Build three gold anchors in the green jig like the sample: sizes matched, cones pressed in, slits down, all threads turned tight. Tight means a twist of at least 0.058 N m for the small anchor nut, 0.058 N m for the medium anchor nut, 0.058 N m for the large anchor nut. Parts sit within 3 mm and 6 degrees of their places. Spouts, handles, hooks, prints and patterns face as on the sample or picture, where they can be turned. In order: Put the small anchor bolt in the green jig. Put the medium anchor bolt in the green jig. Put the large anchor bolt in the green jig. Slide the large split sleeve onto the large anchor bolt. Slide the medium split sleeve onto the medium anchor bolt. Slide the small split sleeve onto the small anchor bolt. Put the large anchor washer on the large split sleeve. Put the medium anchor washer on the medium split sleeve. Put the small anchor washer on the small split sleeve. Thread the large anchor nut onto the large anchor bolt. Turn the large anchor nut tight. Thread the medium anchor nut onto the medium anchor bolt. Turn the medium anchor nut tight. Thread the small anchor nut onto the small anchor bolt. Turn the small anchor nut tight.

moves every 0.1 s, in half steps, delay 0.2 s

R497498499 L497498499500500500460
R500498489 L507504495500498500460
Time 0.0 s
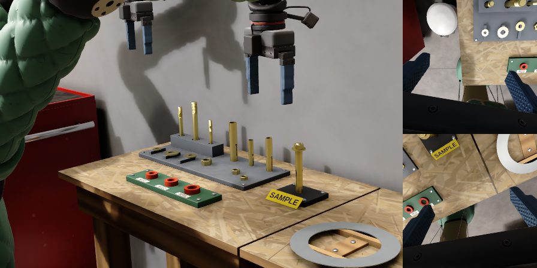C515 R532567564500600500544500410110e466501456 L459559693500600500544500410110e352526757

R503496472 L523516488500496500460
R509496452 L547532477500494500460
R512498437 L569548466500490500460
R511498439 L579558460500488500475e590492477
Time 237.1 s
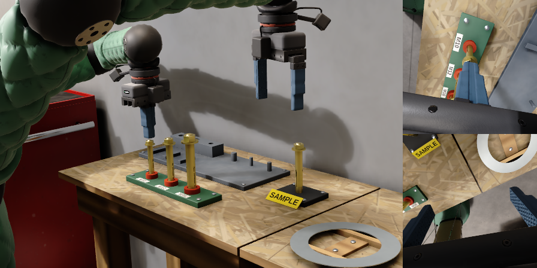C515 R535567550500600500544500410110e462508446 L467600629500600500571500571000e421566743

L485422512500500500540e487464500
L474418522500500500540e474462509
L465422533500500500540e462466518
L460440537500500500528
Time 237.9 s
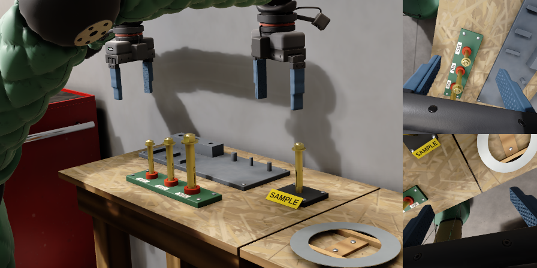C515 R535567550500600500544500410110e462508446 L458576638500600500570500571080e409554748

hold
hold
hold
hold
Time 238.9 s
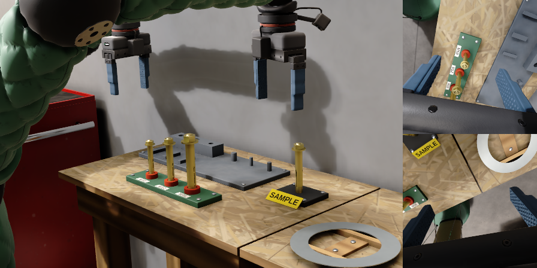C515 R535567550500600500544500410110e462508446 L457575639500600500571500571080e408554749

done
